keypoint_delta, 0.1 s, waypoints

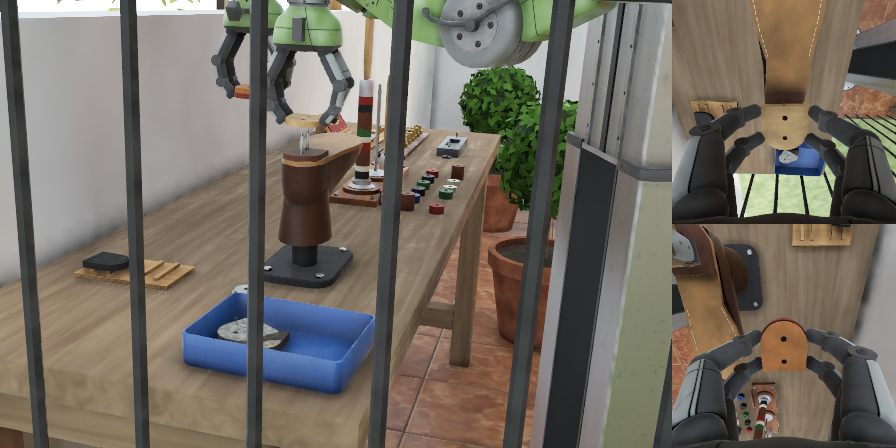R -126 148 1261, 0 100 0, -96 0 27, 46, tips 18 -31 146, 18 31 146, -18 32 146, -18 -32 146. L -37 162 1116, 0 100 0, 96 0 -27, 51, tips 19 34 147, 18 -33 146, -18 -31 146, -18 34 146. Base. Camera 1195, 1 28 96, 100 -4 0

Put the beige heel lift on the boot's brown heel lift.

R501500500484500504513500496t500509498i500487497m500486497r500513497 L500503501486499503514499495t500492498i500509498m500508499r500494499 B500500500
